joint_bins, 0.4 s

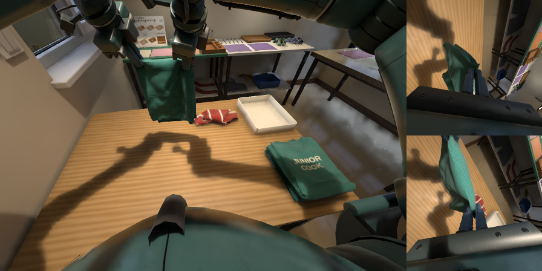R joints 116 22 -92 91 -97 83 -1, 548 -43 1156, 56 4 -83, 79 -33 52, 8. L joints 106 30 -82 83 86 -80 -53, 592 95 1156, 48 -22 -85, 81 -25 53, 6. Torso joints 383. Base. Head -10 46. Camera 109 -14 1312, 68 -12 -72, -17 -99 0

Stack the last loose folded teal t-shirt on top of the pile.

114 140 135 100 130 98 42 14 134 111 119 124 102 121 190 11 128 128 128 128 128 128
